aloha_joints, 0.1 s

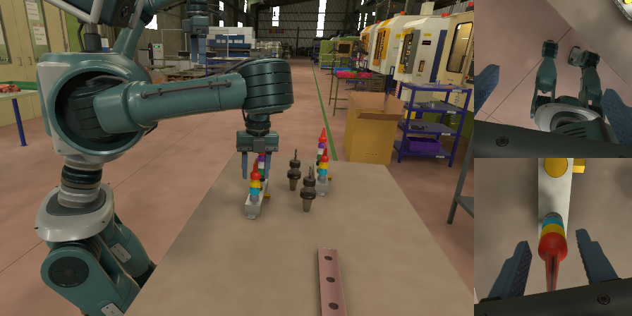R joints 103 32 -108 108 -82 77 -2, 419 -101 118, 0 0 -100, 97 -24 0, 49. L joints 157 39 -115 107 -37 98 -120, 314 159 416, 0 0 -100, 0 -100 0, 110. Torso joints 422. Base. Camera 108 -860 457, 30 89 -34, 95 -31 2
[2.738, 0.679, -1.999, 1.865, -0.648, 1.710, -2.091, 1.00, 1.801, 0.552, -1.880, 1.881, -1.434, 1.339, -0.041, 0.45, 0.422, 0.000, 0.000, 0.000]

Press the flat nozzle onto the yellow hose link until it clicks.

[2.738, 0.680, -1.999, 1.866, -0.648, 1.709, -2.090, 1.00, 1.817, 0.554, -1.867, 1.881, -1.415, 1.357, -0.045, 0.45, 0.422, 0.000, 0.000, 0.000]
